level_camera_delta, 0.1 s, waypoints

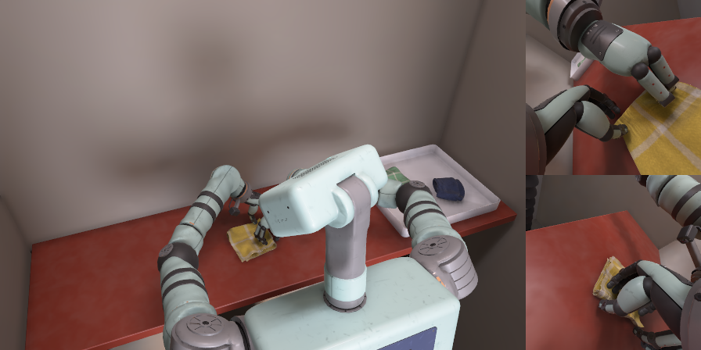R 15 927 843, 0 100 0, -94 0 -33, 22, tips 13 22 104, 18 57 105, 4 57 105. L -13 922 917, 0 100 0, -94 0 -34, 22, tips 13 -22 104, 18 -56 106, 3 -56 105. Base. Camera 947, -1 63 77, 100 1 0

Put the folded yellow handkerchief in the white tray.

R500494500500500500501t500500500i500500500m500500500 L500484500500500500501t500500500i500500501m500500500 B500500500
